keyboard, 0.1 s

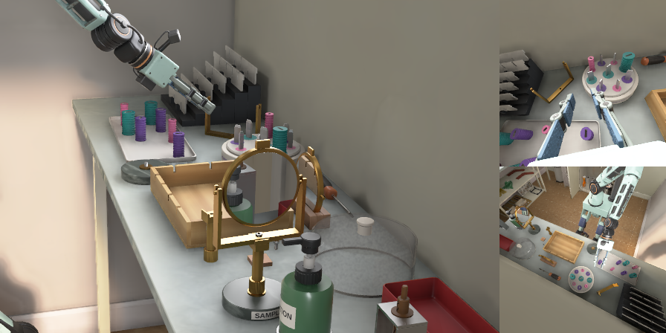R -95 542 1880, 68 64 36, 47 0 -88, 39. Base. Camera 678, 1 35 94, 100 -3 0

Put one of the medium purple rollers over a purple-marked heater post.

> a14 f8 s3 q1
